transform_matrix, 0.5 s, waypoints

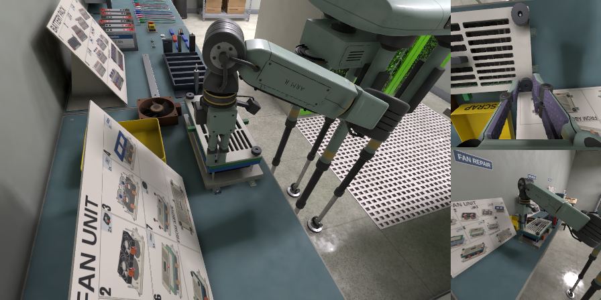R 633 255 116, 0 0 -100, 9 100 0, 23. Base. Camera 769 623 513, -29 -65 -70, -94 31 9
matrix: -0.996 0.086 0.000 0.633 0.086 0.996 0.000 0.255 0.000 0.001 -1.000 0.116; gripper: 0.023
base: 0.000 0.000 0.000

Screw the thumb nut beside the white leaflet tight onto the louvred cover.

matrix: -0.777 -0.629 0.003 0.634 -0.629 0.777 0.000 0.255 -0.002 -0.002 -1.000 0.116; gripper: 0.039
